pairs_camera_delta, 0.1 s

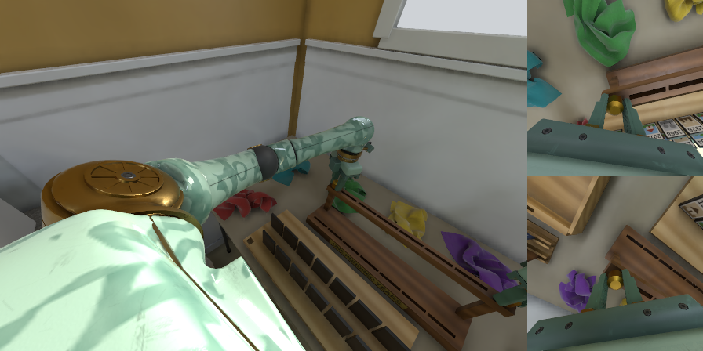R 532 267 393, 0 73 69, -100 -5 6, 26. L 259 30 652, -1 73 68, 17 67 -72, 26. Base. Camera 1406, 0 -73 -68

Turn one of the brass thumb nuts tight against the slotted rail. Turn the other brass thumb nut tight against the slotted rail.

R: position x=+0 y=+1 z=+0 rotation rx=-0.3 ry=+15.9 rz=+14.9 grip=+15 | L: position x=+0 y=+1 z=+0 rotation rx=-0.5 ry=+16.3 rz=+14.5 grip=+15
